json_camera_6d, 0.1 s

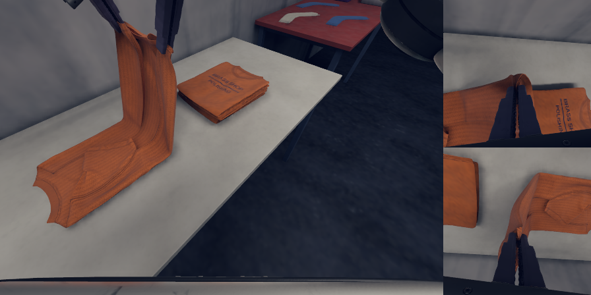R -126 -227 387, -38 36 85, -68 52 -52, 6. L -279 -332 471, -7 5 100, 62 -78 9, 6. Base. Head 0 52. Camera 488, 0 -62 -78
{"right": {"position": [-0.126, -0.227, 0.387], "rotation": [0.630, 0.775, -0.052, -0.679, 0.517, -0.520], "gripper": 0.006}, "left": {"position": [-0.279, -0.332, 0.471], "rotation": [-0.783, -0.622, -0.024, 0.618, -0.781, 0.088], "gripper": 0.006}, "base": [0.000, 0.000, 0.000], "head": [0.001, 0.902]}

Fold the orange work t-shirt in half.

{"right": {"position": [-0.144, -0.211, 0.380], "rotation": [0.621, 0.781, -0.064, -0.673, 0.490, -0.554], "gripper": 0.007}, "left": {"position": [-0.298, -0.317, 0.465], "rotation": [-0.779, -0.627, -0.010, 0.623, -0.776, 0.098], "gripper": 0.007}, "base": [0.000, 0.000, 0.000], "head": [0.000, 0.902]}
